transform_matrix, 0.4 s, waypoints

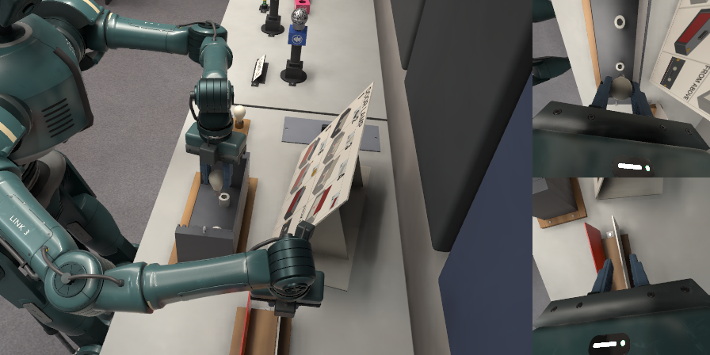R 590 -302 159, -1 35 -94, 100 1 -1, 30. L 429 -39 182, 1 0 -100, 97 -23 1, 33. Base. Camera 573 -832 927, -4 74 -67, 99 10 5
right matrix: -0.007 1.000 -0.008 0.590 0.936 0.010 0.353 -0.302 0.353 -0.005 -0.936 0.159; gripper: 0.030
left matrix: 0.226 0.974 0.015 0.429 0.974 -0.226 0.001 -0.039 0.005 0.014 -1.000 0.182; gripper: 0.033
base: 0.000 0.000 0.000

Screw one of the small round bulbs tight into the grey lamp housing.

right matrix: -0.007 1.000 -0.008 0.591 0.935 0.010 0.353 -0.302 0.353 -0.005 -0.935 0.159
left matrix: 0.209 0.978 0.007 0.429 0.978 -0.209 0.008 -0.052 0.010 0.005 -1.000 0.117; gripper: 0.029
